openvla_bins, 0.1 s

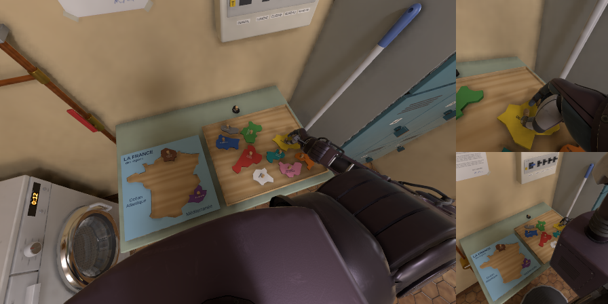R 260 -59 732, -46 12 88, 53 -75 38, 12, tips 13 22 104, 13 57 105, 6 37 62, -9 34 55, -18 33 50. Camera 1545, 0 -45 -89

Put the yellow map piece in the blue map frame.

127 129 130 128 128 128 24 128 129 128 128 128 128 128 128 128 128 128 128 128 128 128
